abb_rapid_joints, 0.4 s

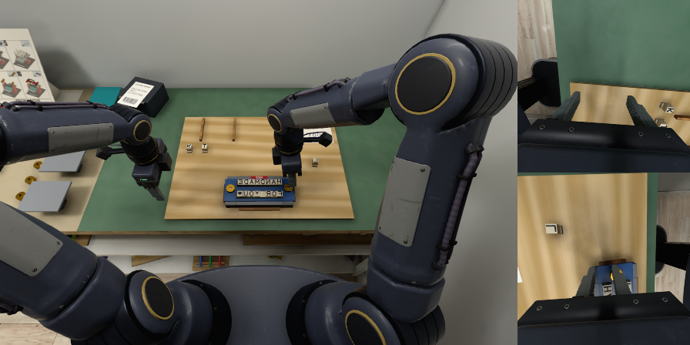R joints -22 42 -2 102 -27 57 -49, 417 -93 879, -12 -15 -98, -99 0 13, 29. L joints 28 22 28 116 -40 50 -64, 391 260 899, 0 0 -100, 100 0 0, 82. Torso joints 497. Base. Head 0 58. Camera 42 2 1497, 54 0 -84, 0 -100 0
T_ROB_R: MoveAbsJ [-22.4,42.1,-1.7,101.7,-26.8,57.2,-49.5], vmax, fine, tool0;
T_ROB_R: g_MoveTo 28.6;
T_ROB_L: MoveAbsJ [28.2,22.3,27.7,116.4,-40.4,50.5,-64.0], vmax, fine, tool0;
T_ROB_L: g_MoveTo 82.1;
Set_torso [497.3];
Set_base [0.0,0.0,0.0];
Set_head [0.0,57.5];

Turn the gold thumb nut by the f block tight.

T_ROB_R: MoveAbsJ [-23.7,41.1,-2.1,105.6,-27.5,54.9,-47.0], vmax, fine, tool0;
T_ROB_R: g_MoveTo 28.8;
T_ROB_L: MoveAbsJ [28.3,22.2,27.8,116.5,-40.3,50.6,-64.1], vmax, fine, tool0;
Set_base [0.0,-0.1,0.0];
